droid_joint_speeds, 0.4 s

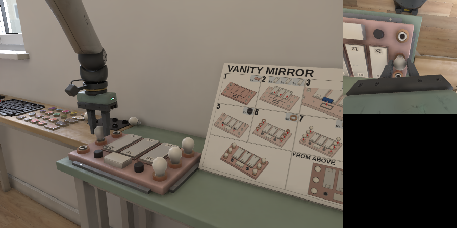R joints -17 39 40 111 -36 43 -163, 365 355 783, 0 0 -100, -87 49 0, 37. Torso joints 419. Base. Camera 489 -390 1061, 12 95 -30, 99 -13 -1

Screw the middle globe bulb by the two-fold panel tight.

[-0.04, -0.02, -0.05, 0.00, 0.04, -0.02, 0.16, 0.75, 0.000, 0.000, 0.000, 0.000]
